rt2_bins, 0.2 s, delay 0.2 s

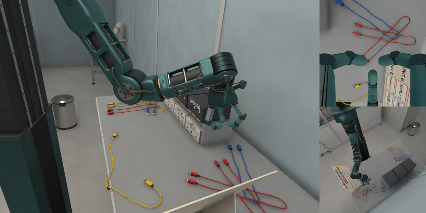R 566 -37 232, 25 2 -97, -9 -100 -5, 26, tips 0 -22 136, 18 11 136, -18 10 136. Base. Camera 312 -667 596, 5 90 -42, 100 -4 3

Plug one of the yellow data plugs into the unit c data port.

0 123 141 124 114 110 167 206 128 128 128 128 128 128 128 128 128 128 128 128
